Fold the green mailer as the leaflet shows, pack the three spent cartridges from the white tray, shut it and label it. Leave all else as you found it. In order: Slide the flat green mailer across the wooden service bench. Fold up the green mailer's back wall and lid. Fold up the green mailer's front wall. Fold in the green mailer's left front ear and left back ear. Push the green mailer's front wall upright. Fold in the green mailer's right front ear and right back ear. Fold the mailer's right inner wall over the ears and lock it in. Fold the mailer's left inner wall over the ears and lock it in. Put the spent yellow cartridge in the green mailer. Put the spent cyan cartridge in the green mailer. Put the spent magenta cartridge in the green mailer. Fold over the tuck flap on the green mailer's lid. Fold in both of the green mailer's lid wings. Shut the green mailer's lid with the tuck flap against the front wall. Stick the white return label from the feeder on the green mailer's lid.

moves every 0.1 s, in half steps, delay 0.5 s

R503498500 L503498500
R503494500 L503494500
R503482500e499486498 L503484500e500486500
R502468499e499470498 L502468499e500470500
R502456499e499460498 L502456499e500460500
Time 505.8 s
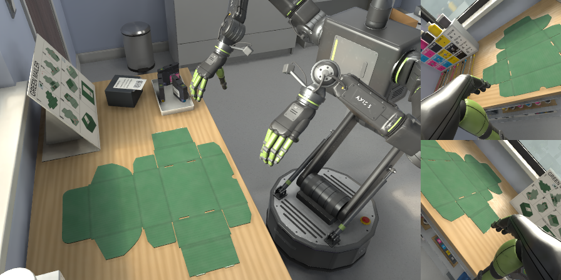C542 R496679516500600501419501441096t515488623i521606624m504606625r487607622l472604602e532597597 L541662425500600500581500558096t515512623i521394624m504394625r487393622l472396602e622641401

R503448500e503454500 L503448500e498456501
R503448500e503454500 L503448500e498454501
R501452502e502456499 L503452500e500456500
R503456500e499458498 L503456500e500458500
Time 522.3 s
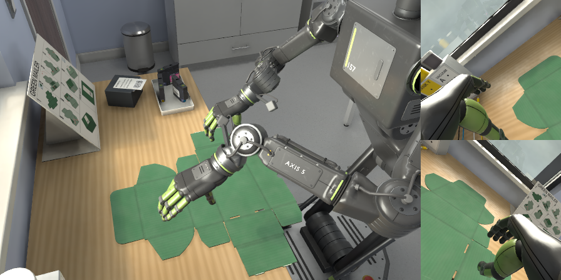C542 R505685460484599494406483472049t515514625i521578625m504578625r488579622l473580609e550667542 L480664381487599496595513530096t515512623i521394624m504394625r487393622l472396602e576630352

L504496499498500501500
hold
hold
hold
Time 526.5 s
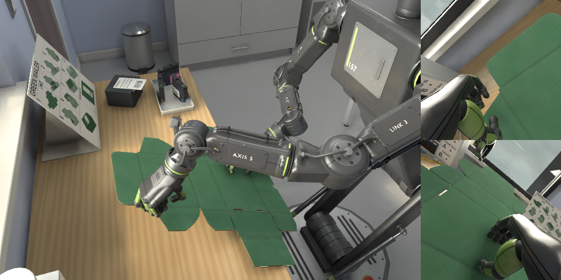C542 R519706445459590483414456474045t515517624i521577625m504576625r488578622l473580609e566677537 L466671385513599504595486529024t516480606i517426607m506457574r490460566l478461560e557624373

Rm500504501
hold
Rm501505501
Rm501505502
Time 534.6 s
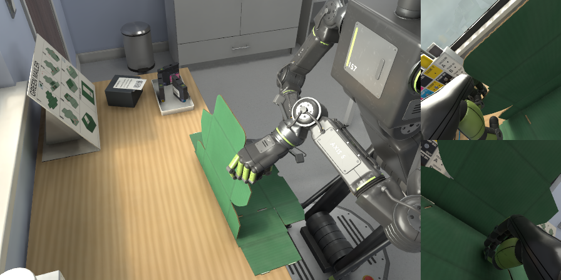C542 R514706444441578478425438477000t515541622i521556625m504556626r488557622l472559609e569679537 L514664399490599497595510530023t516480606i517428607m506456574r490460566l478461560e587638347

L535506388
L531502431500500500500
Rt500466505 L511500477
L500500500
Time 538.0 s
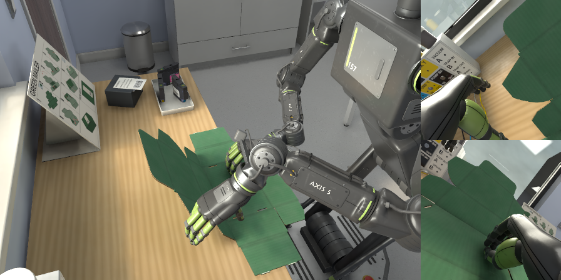C542 R514706444442578478425438477000t516542622i521556625m504556626r488557622l472559609e569679537 L496668370500600500596500529096t515512623i521394624m504394625r488393621l472395602e588634344

R490484497519444482500t500497500e413424548 L583508544492502537500
R490480493519442482500t500515502e410416535 L582508539494500539500
R490482490519442482500t499525501e408406522 L580508539494500539500
R489486488519442482500t498524500 L575508539492500537500
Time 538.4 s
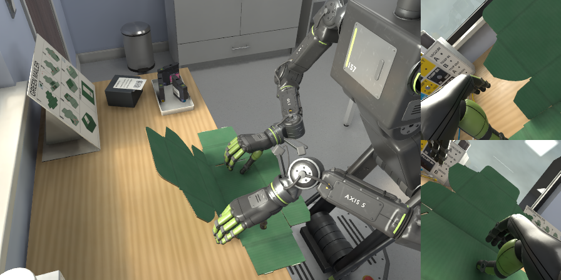C542 R515701444445580476425440470040t518511625i521566625m504566626r488567622l472568609e567677540 L514683377482598496596518520096t515512623i521394624m504394625r488393621l472395602e609641339

R489490488520442483500t499516499 L568508540493500535500e551524523
R489492488521444488500 L559510541494498529500e538528525
R487494489518452494500 L548510539495498524500
R487498489515460497500 L539510536496500518500
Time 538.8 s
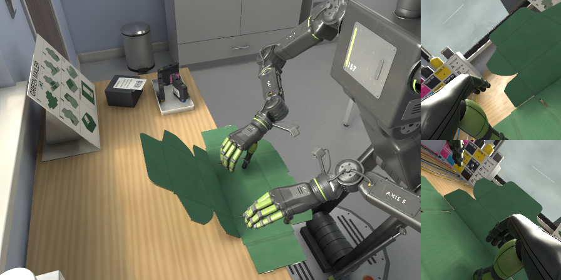C542 R514699442467590471438456435049t517502625i521566625m504566626r488567622l472568609e550662549 L531685386455589491587546517096t515512623i521394624m504394625r488393621l472395602e628644339

R489502488513462498500 L533508535498500514500
R490502490512468499500 L528506532497500512500
R488502494512474499500e473434445 L521506529498500511500
R491504494510476500500e489484468 L518506529497500510500
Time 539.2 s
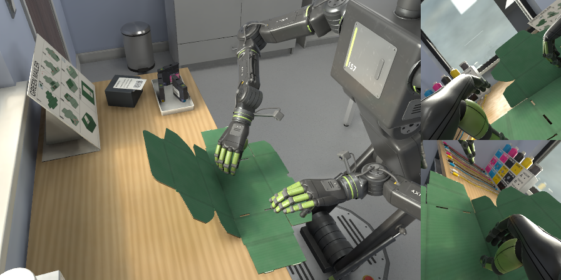C542 R513698440489597476468474409025t515526625i521566625m504566626r488567622l472568609e530639548 L546686394434574488573567514096t515512623i521394624m504394625r488393621l472395602e640650343

R495504494509474499500 L518504529497500510500
R498508497510470497500 L519506533498500511500
R496514495514462499500 L518512546497500517500
R498520494514460499500 L516524557497500520500
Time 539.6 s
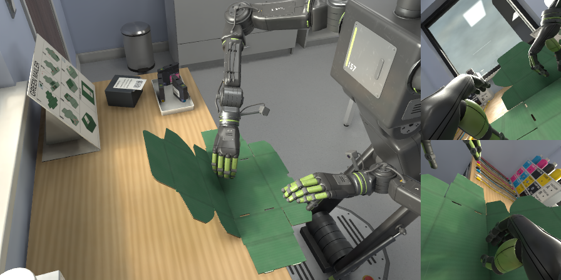C542 R510699438496599485494484401024t515527625i521566625m504566626r488567622l472568609e519619535 L553687402426565486564576512096t515512623i521394624m504394625r488393621l472395602e644655349

R501528494509474499500 L510538565496500518500
R502534499 L500544562498500514500
R502530503 L490540544
R501522504 L485530523e478520524
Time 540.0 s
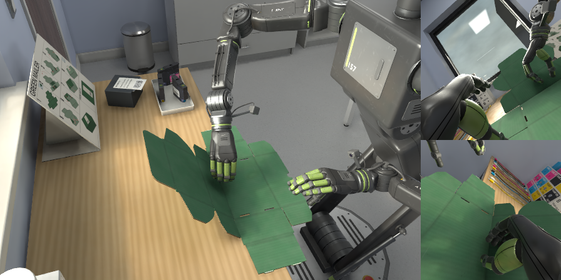C542 R508701437499600492514493401024t515527625i521566625m504566626r488567622l472568609e518620530 L556688408421559485558581511096t515512623i521394624m504394625r488393621l472395602e646661354

L489514508
Rt499501500 L494504502500502500500
hold
Rr500499500
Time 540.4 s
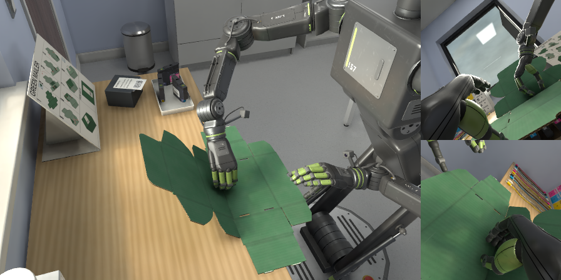C542 R508707436501600499533499405024t515527625i521566625m504566626r488567622l472568609e518627523 L558696421414547483547588509096t515512623i521394624m504394625r488393621l472395602e645672367

Rt498502500 L499498498
hold
L498498497
hold
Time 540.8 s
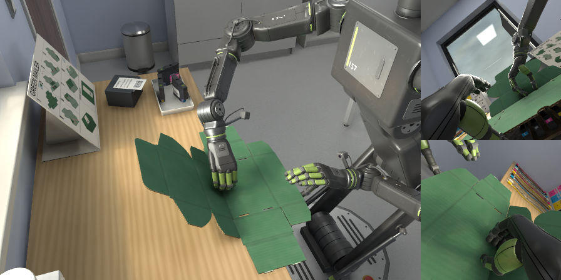C542 R508707436500600500532500405024t516527624i521566625m504566626r488567622l472568609e518628522 L556700424413547484546589509096t515513623i521394624m504394625r488393621l472395602e642674370

Rt498502500r499500499
hold
Rm499500500
Rt497502500
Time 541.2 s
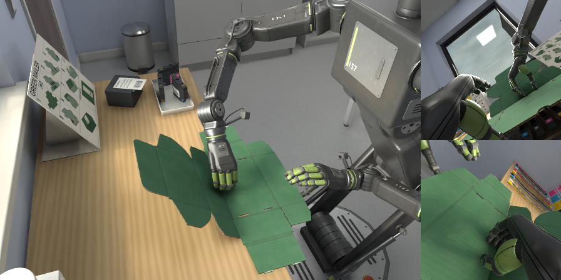C542 R508707436500600500532500405024t516527624i521566625m504566626r488567622l472568609e518628522 L556699424413547484546588509096t515513623i521394624m504394625r488393621l472395602e642674369

Rr500500501
hold
Rt497502500m500500499
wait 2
Rm501500501
Rr501501501
Rt497503500
L488492494499502498500
L471480484500506493500
Rm499500500 L458462476501506487500
Rr499500499 L459438480503504480500
Rt499501500 L453432487505500472500t501495502
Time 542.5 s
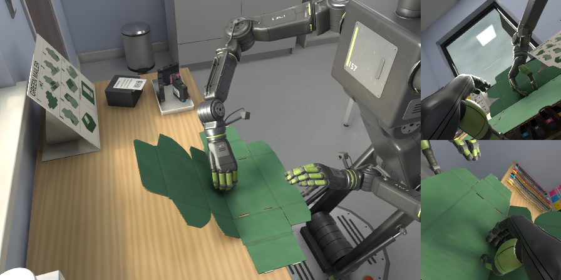C542 R508707436500600500532500405024t515527624i521566625m504566625r487566622l472568609e518628522 L556699424413547484546588509096t515513623i521394624m504394625r488393621l472395602e642674369

Rt500501500 L436446487505500466500t502494502e462498488
Rt501501500 L425466485506500461500t503491503e437504491
L419480484507500458500t504489504e420504496
Rt503500501m501500500 L422496484507500458500t504490503e414502498
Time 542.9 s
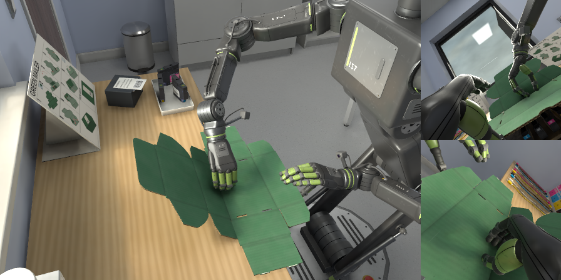C542 R507707436500600500532500405022t513529624i521566625m504566625r488567622l472568609e518627522 L550694420416553487553585507096t513516621i521394624m504394625r488393621l472395602e641670363

Rt504500501 L427510484506500461500t503491503
L437518484505500466500t503491502
Rt504499501 L452518488502500476500
Rt504499501 L488510497500500493500t501492502
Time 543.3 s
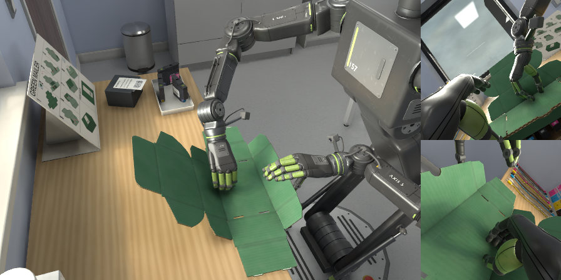C542 R507707436499600500532500405022t512528624i521566625m503566625r487567621l472568609e518628522 L538685417434575490574567511096t513516621i521394624m504394625r488393621l472395602e629670361

R506522505t505498501 L541492510497500517500
L581484520496498535500t500496501e586508500
L590490522494498543500t500499500
L571498520494500539500t499501499
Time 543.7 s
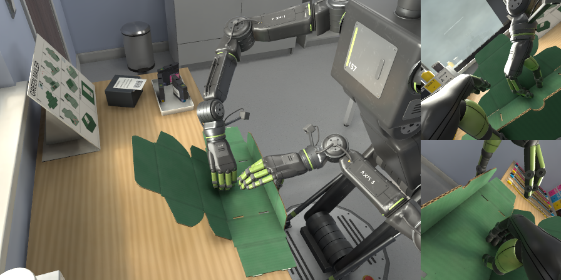C542 R507707436499600500532500405022t512529624i521566625m504566625r487567621l472568609e518628522 L526687415455589493588546513096t516512623i521394624m504394625r488393621l472395602e616670361

Rt504498500 L537502513498502521500t499501499
Rt505497501 L509500506t499504500
L498500501500500500500t499504500
hold
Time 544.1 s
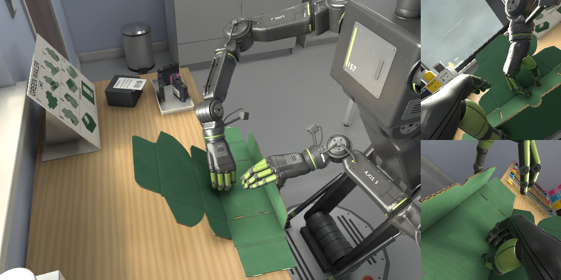C542 R507707436499600500532500405022t514529624i521566625m504566625r487567621l472568609e518627522 L532687416448585492584552512096t517507624i521394624m504394625r488393621l472395602e623670361

Rt505497501 Lt500501500
Rt505497501
Rt506497501 L502500503
hold
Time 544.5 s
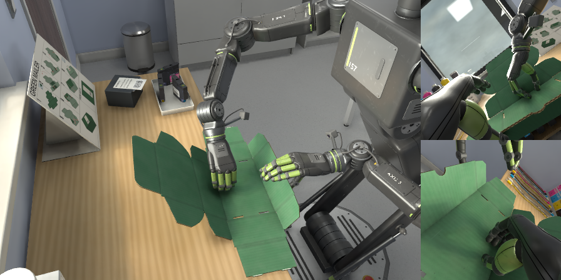C542 R507707436499600500532500405022t514528624i521566625m504566625r487567621l472568609e518628522 L541686418434574490574567511096t516509623i521394624m504394625r488393621l472395602e634670362

hold
hold
L529504447502502520500
Rt506497502 L554512397505506538500e573402410
Rt506496502 L554520397506512543500e554404421
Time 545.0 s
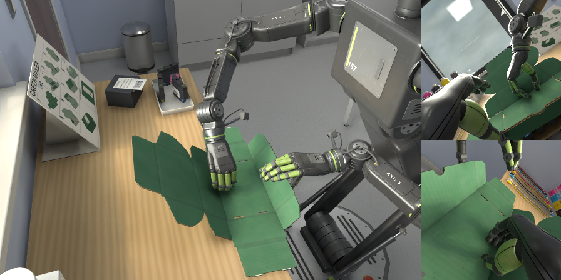C542 R507707435499600500532500405023t514528624i521566625m504566625r487567621l472568609e518628522 L541686419434574490574567511096t515512623i521394624m504394625r488393621l472395602e634671362

L529524420508512541500e522444459
Rt506496501 L489530447506508525500
L453530465504504505500
Rt507497501 L432512477503504490500
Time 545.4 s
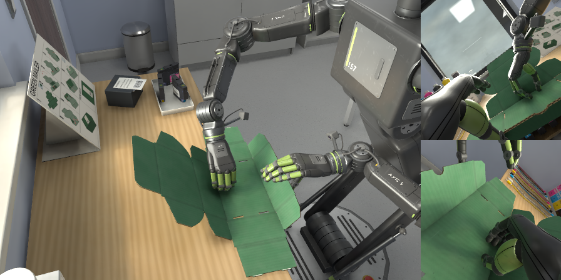C542 R506707436499600499532500405022t515529624i521566625m504566625r487567621l472568609e518628522 L545687411427568491567574511096t515512623i521394624m504394625r488393621l472395602e643660352

Rt507497501 L426490487507506483500
L428480500516512474500
L432478512522518469500
L448484523527522466500
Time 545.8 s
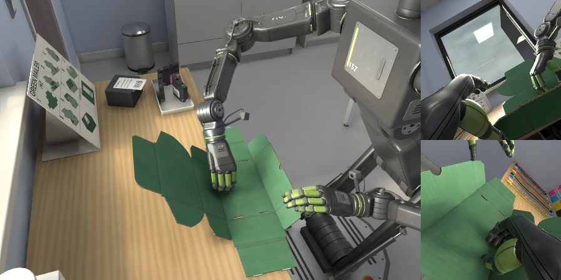C542 R507707435499600500532500405024t514527625i521566625m504566625r487567621l472568609e518628522 L548691396413549500549587510096t515512623i521394624m504394625r488393621l472395602e645654347

L463490534531522465500t500498501
L476494542534520465500e453478482
L484500546531516465500t502498501e448476483
L492504533525512467500e457472484
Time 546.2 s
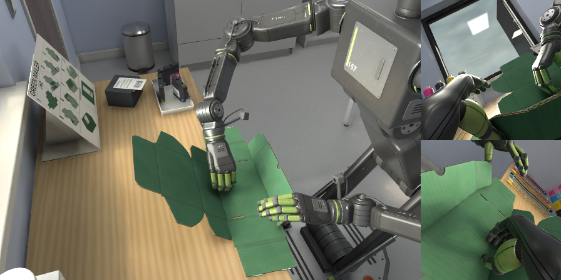C542 R507707435499600500532500405023t515528625i521566625m504566625r487567621l472568609e518627522 L533691394420559508560579513096t515513623i521394624m504394625r488393621l472395602e638653345

L500502510522508472500t503500500e473466483
L509496454513504481500t504500500
L513492409505500486500t504501500
L508494415504498485500t502501500
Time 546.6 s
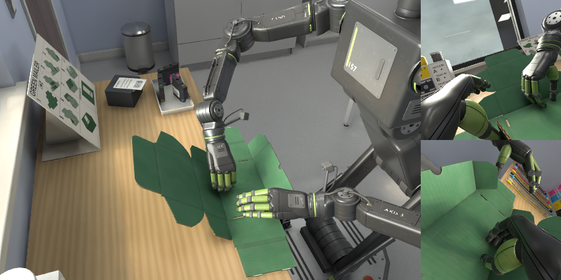C542 R506707435499600500532500405024t515527625i521566625m504566625r487567621l472568609e518628522 L524690401441572535580557517096t513512623i521394624m504394625r488393621l472395602e628649341

L498500450506500478500t499501500
Rt506497500 L491502467507500475500
L488504469509500474500
L486508473509500474500
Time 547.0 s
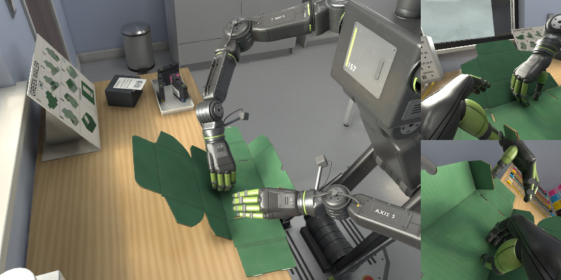C542 R506707435499600500532500405023t515528625i521566625m504566625r487567621l472568609e518627522 L524691402459576550591537518096t515511623i521394624m504394625r488393621l472395602e623641337

Rt503498501 L481508477507500475500
Rt501504500i500498500m500499500 L482510478507502475500
Rt501510498i500495499m500497499 L480508480505500476500
Rt502514496i500493498 L478506484505498479500
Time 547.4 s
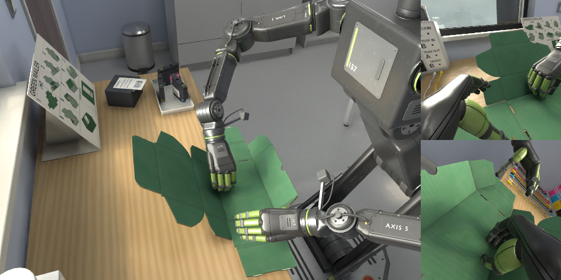C542 R506707435499600500532500405024t515527624i521566625m504566625r487567621l472568609e518628522 L525690388470579554595523520096t516512623i521394624m504394625r488393621l472395602e622628332

Rt502513497 L479506488504500482500
Rt502509499i500497500 L479506488503500483500e443466524
Rt502505500i500501501 L479506491503500483500e461488518
Rt501500501i500503501m500502501 L480512490504500482500e458496520
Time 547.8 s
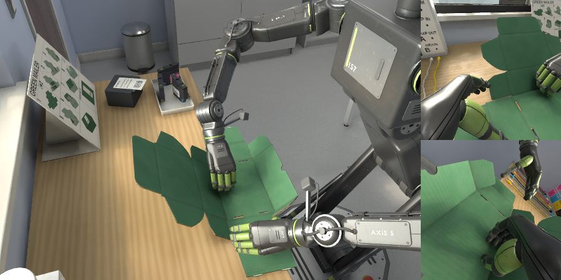C542 R507707435499600499532500405023t515527624i521566625m504566625r487567621l472568609e518628522 L522693383486579559598503520096t515512623i521394624m504394625r488393621l472395602e609614331

Rt501498501i500504501 L464516494505500476500e439494534
Rt501496501i500505501m500503501 L445518503504500475500e419506548
L452512525502500482500e434502545
Rt501496502 L476500549499498496500
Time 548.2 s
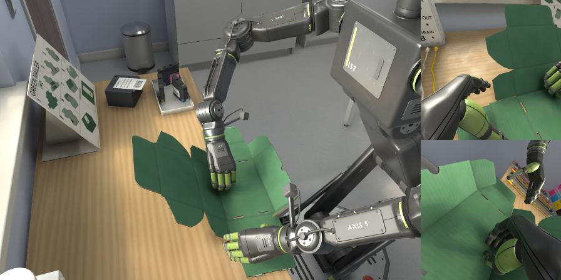C542 R507708436500600499532499405010t515536622i521559624m504562624r487567621l472568609e518628523 L517694379497578562597488520096t515512623i521394624m504394625r488393621l472395602e592602337

Rt501495502i500505502 L518494549496498508500
L556490533492500516500
L573490526489502523500
Rt500494502 L575494529487502527500i500502501
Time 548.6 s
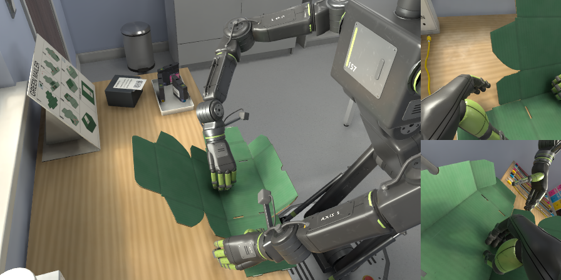C542 R507707436500600499532499405011t514535622i521560624m504563624r487567621l472568609e518628523 L510698378509576565594473519096t515512623i521394624m504394625r488393621l472395602e581602343

L567498538487502529500e585550454
L557498545487502529500i500503501e583572465
L539498554487502519500e544562486
L512502568486500508500e492544506
